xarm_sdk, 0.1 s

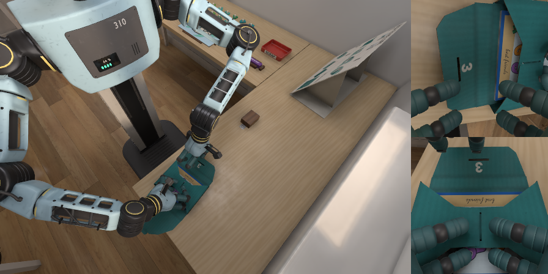R 469 -84 17, -12 69 -71, 99 17 0, 18, tips 19 -17 109, 19 17 109, -19 17 109, -19 -16 109. L 431 12 46, 2 -29 -96, 16 -95 29, 35, tips 19 26 110, 19 -26 110, -19 -26 110, -19 26 110. Base. Camera 658 -131 694, -37 33 -87, 66 75 0
right.set_servo_cartesian([468.8, -84.2, 17.4, 180.0, -44.7, 99.8])
right.set_gripper_position(135)
right.move_thumb(18.6, -17.3, 109.3)
right.move_index(18.6, 16.6, 108.6)
right.move_middle(-18.6, 16.6, 109.0)
right.move_ring(-18.6, -16.2, 109.0)
left.set_servo_cartesian([430.6, 12.2, 46.0, 163.4, 1.7, 9.0])
left.set_gripper_position(270)
left.move_thumb(18.7, 25.6, 110.2)
left.move_index(18.6, -26.0, 110.3)
left.move_middle(-18.6, -26.0, 110.3)
left.move_ring(-18.6, 25.7, 110.2)
base.move(0.0, 0.0, 0.0)

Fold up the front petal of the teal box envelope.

right.set_servo_cartesian([468.0, -83.6, 13.7, 180.1, -44.9, 99.8])
right.set_gripper_position(133)
right.move_thumb(18.6, -17.6, 108.6)
right.move_index(18.6, 16.9, 108.8)
right.move_middle(-18.6, 18.7, 111.4)
right.move_ring(-18.6, -19.2, 112.0)
left.set_servo_cartesian([430.3, 37.7, 39.5, 153.2, 1.1, 9.0])
left.set_gripper_position(229)
left.move_thumb(18.7, 23.1, 109.2)
left.move_index(18.6, -22.8, 109.1)
left.move_middle(-18.6, -23.0, 109.3)
left.move_ring(-18.6, 22.7, 109.2)
base.move(0.1, -0.1, 0.0)
